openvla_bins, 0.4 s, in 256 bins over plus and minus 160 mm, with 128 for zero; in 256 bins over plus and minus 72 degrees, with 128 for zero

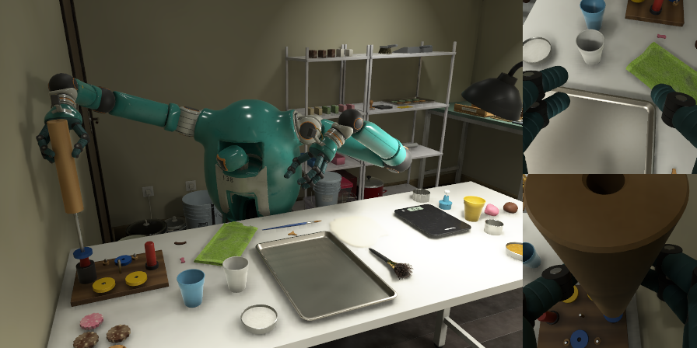R -497 -51 994, 25 83 -50, -95 11 -29, 36, tips 0 -27 145, 12 24 146, -12 28 147. L 100 12 1131, -69 71 -13, -44 -28 85, 65, tips 0 42 145, 12 -40 146, -12 -40 146. Base. Camera 652, -3 -94 -33

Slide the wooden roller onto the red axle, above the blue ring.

129 175 145 128 128 128 43 128 128 128 128 129 129 128 128 128 128 128 128 128 128 128 133 128 128 128 128 128 128 128 128 128 128 128 128
